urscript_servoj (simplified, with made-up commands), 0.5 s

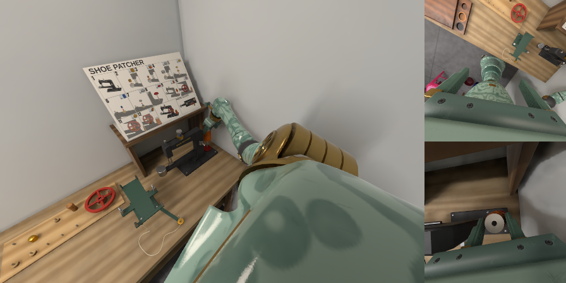R joints 22 40 30 67 68 -99 1, 451 -644 931, 44 -2 -90, -13 -99 -4, 44. L joints 139 12 -100 77 -91 125 -160, 410 38 1367, 0 0 -100, 0 -100 0, 110. Torso joints 406. Base. Head -60 42. Camera 86 -73 1450, 37 -64 -67, -87 -50 0
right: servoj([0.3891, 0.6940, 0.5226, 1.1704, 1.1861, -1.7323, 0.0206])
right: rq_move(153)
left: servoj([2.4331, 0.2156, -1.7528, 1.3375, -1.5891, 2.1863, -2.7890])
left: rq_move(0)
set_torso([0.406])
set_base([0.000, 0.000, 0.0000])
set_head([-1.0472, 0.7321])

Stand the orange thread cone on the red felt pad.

right: servoj([0.4053, 0.6788, 0.4934, 1.0536, 1.1254, -1.5895, -0.0916])
right: rq_move(181)
set_base([0.000, 0.000, 0.0001])
